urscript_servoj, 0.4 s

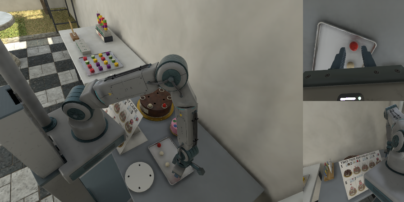R joints 48 56 -16 111 44 19 -20, 279 -401 53, 0 0 -100, -98 -17 0, 37. Torso joints 609. Base. Camera -86 -489 882, 54 46 -70, 69 -72 6
servoj([0.8433, 0.9857, -0.2739, 1.9305, 0.7676, 0.3296, -0.3405])
rq_move(169)
set_torso([0.609])
set_base([0.000, 0.000, 0.0000])

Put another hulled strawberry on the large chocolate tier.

servoj([0.8792, 1.0553, -0.2291, 1.8945, 0.7866, 0.2817, -0.3562])
rq_move(176)
set_base([0.000, 0.000, 0.0003])
